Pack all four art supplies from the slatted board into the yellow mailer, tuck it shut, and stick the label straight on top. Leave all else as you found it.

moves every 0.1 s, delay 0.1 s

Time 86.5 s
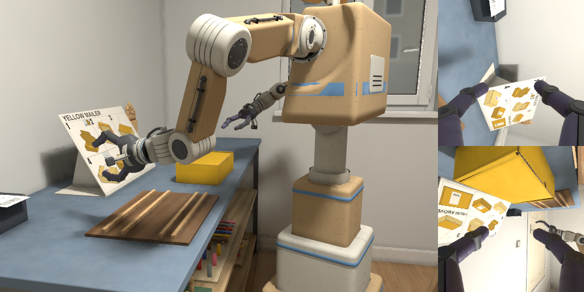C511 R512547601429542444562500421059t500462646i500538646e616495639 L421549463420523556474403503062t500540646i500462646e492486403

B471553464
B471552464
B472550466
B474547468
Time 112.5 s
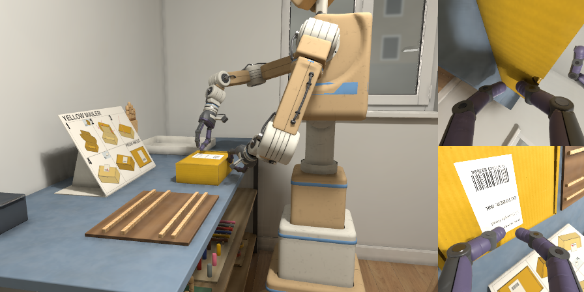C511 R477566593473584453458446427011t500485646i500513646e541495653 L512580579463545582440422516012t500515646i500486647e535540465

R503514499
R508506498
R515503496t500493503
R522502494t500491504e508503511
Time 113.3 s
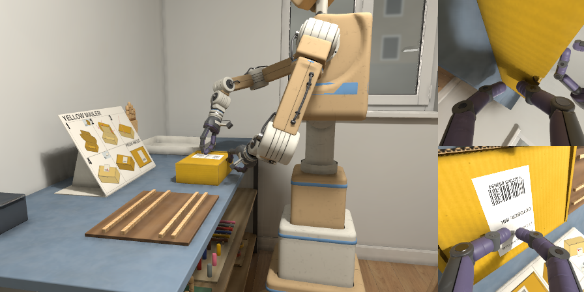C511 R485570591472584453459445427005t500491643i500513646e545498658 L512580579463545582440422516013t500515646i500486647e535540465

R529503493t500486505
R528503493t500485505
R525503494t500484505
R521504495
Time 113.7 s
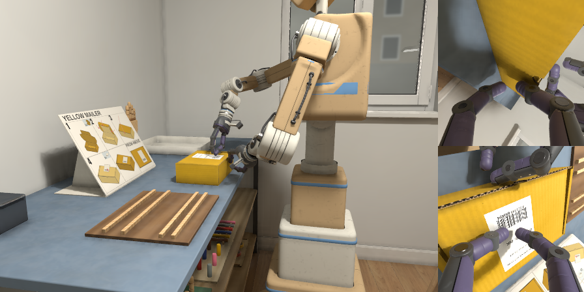C511 R496570588472584453459445427007t500489645i500513646e550500663 L512580579463545582440422516012t500514646i500486647e535540465

R515504496t500484505
Rt500483505
Lt500501500
Rt500482505
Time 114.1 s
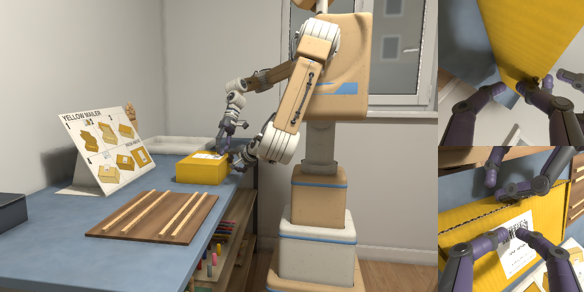C511 R500570587472584453459445427008t500488645i500513646e550501663 L512580579463545582440422516012t500514646i500486647e535540465

hold
Rt500482505
R505504500t500475504i500506500 L502498499t500505500i500494500
R505500500t500460501i500518500 L509494496t500517500i500483500
R505495500t500456500i500519500 L515490492501499498500t500518500i500482500
R505490501t500457499 L510486487504493491500
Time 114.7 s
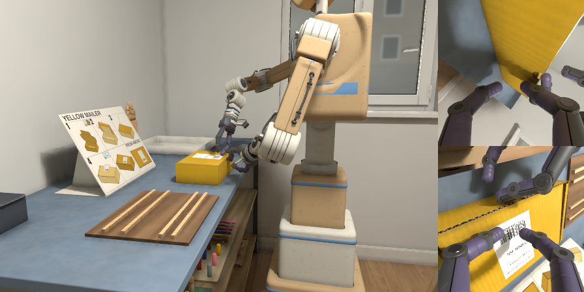C511 R500567586472583452459445427036t500473645i500526647e550500663 L515578577463545582439422515038t500528646i500474647e537540463

R504486503t500465498 L498483483508487483500
R503479505500500500500t500475498 L490480479511484477500
R502473507501498503500t500489499e501482509 L487479477511483474500
R503476510503493511500t500515503 L487478476511482474500
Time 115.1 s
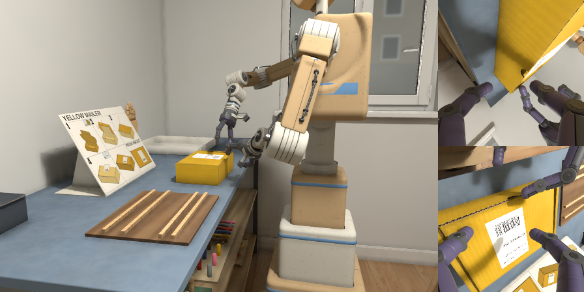C511 R500561588472584453459445427076t500440643i500533647e550497665 L513572570460545580420440495050t500534646i500467647e539539458

R504484514506487519500t500524503 L486477475512482474500
R505490518507484523500t500523502 L486478476512482474500
R504492522508484524500t500513500 L484478476511483474500
R504493522507484524500 L479478476510487478500e475470475
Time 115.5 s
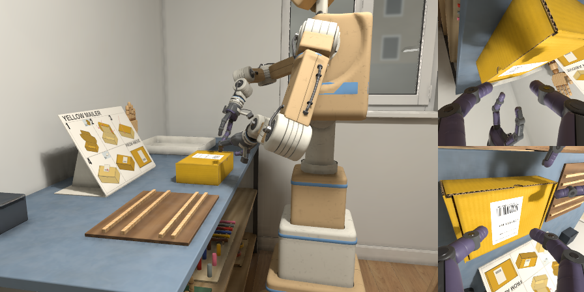C511 R501554595457578454493446416052t500464646i500533647e559494675 L506562558458548577409481462050t500534646i500467647e536531446

R504492523507484524500t500502500 L473477473510493482500
R503492522508484524500t500501500 L466476471508503490500
R503493522508484524500 L461477469505511497500
R503493522507483524500 L462479471504513501500
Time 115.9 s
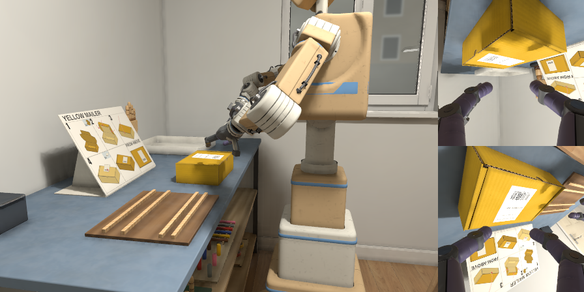C511 R502551605444566450529459413050t500466646i500533647e575496683 L492553547466546582408500461050t500534646i500467647e525512434

R504492523507483525500 L467482476503512501500
R504492523507484525500 L476487483502509501500
R503493522507485524500 L484491489502506500500
R503494520506486521500 L492495494
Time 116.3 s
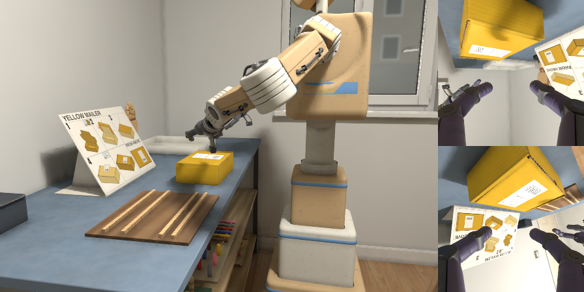C511 R503549613437553443556480419050t500466646i500533647e587495687 L482548540475543587404500473050t500534646i500467647e523504430

R503495516505488517500
R502497510504492512500 L501499500500501501500
R501497506502496507500
R501498502501498503500
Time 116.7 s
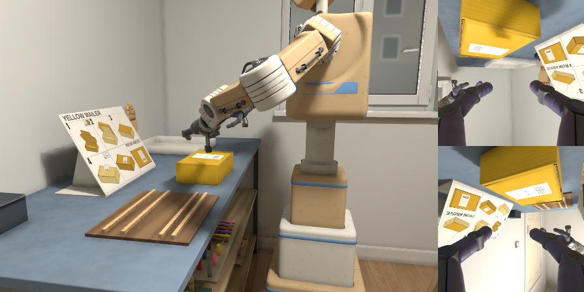C511 R503547619435543437570499428050t500466646i500533647e594494688 L481547539477542588403500475050t500534646i500467647e523502429

hold
hold
hold
hold
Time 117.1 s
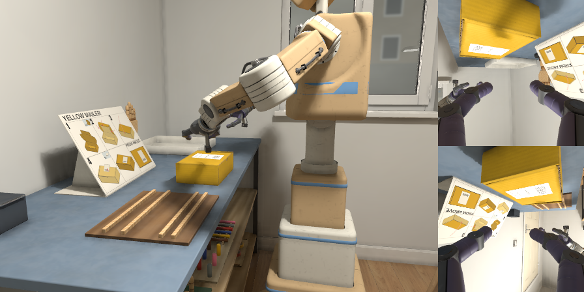C511 R503547619436542436570500429050t500466646i500533647e594494688 L481547539477542588403500475050t500534646i500467647e522502429

hold
hold
hold
hold
